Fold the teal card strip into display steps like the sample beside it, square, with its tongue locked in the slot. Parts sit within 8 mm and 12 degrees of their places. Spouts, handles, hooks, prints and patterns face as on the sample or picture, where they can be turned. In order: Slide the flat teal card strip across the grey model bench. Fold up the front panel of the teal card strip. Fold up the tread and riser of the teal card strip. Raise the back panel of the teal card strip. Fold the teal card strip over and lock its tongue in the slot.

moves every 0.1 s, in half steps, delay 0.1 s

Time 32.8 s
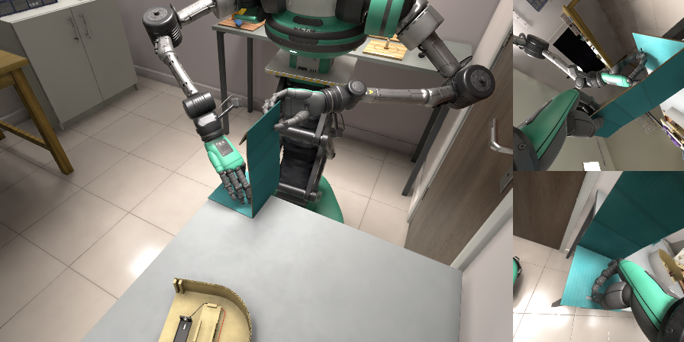C543 R485650403497600507566507426035t517544623i521553623m504635617r486621616l469611598e432577488 L512601400447499415584488448000t516450621i521438625m504439625r486427621l473434609e641598442

R471500518 L440514529486502473500
R445488535502502500500 L442518529490502479500
R427480544500506500500t501504499 L440526531492500481500
R420480549498508498500t500503500 L437532533490500479500
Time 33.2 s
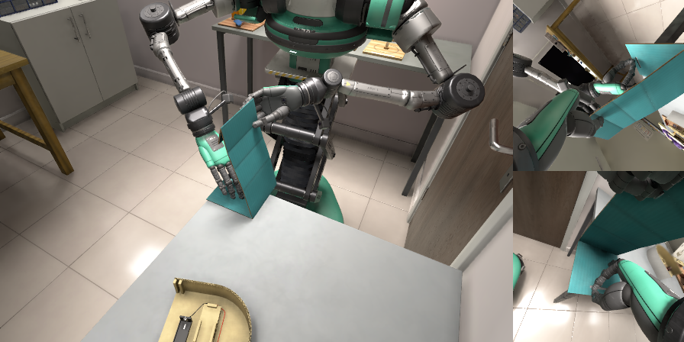C543 R477648408497600508566508425036t517543622i521553624m504635617r486621616l469611598e429576493 L500604406447501415580467450000t516450621i521438625m504439625r486427621l472434609e629599431

R418486551498510498500t500502500 L437542535490500481500r501503500l500501500
R414492553500510498500e474480576 L437552535493502487500
R414496555500510498500t501503499e480478574 L439560533495502490500
R412502555498512498500 L444566531497500492500
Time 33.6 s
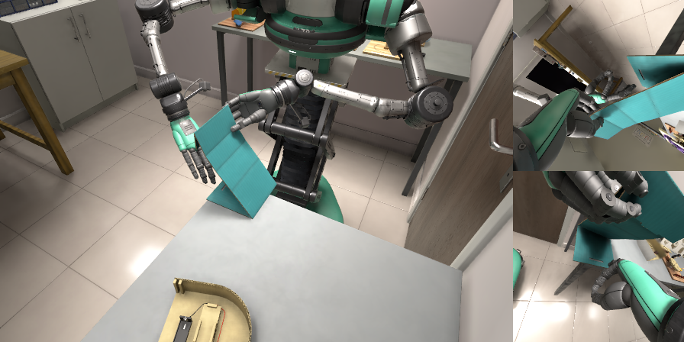C543 R459646419499600507560506420037t516542623i521552623m504635617r486621616l469611598e422573509 L486613413447502415575454452000t515451621i521439625m504439625r487426622l472433609e612606429

R420504549498510498500 L452568528498500494500
R433506542500508498500 L462566523498500496500
R450506530500506498500 L473556518500502498500i499513495r501505499
R466506521500504500500 L481544512500502498500
